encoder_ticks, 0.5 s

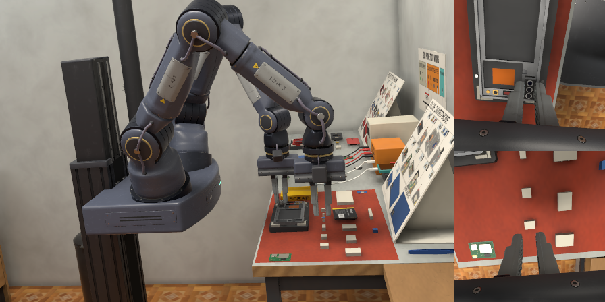R joints 8 35 0 99 -28 47 -77, 477 -272 871, 0 0 -100, 100 -1 0, 16. L joints -51 55 -22 110 3 30 123, 364 -21 821, 0 0 -100, -100 1 0, 12. Torso joints 506. Base. Camera 486 -1441 1286, -18 96 -22, 98 16 -10
2134,2445,2052,3176,1728,2579,1171,16,1464,2668,1801,3295,2081,2392,3453,12,506,0,0,2048

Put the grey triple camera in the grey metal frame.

2134,2445,2052,3176,1728,2579,1171,16,1468,2678,1803,3294,2082,2383,3451,16,506,0,0,2048
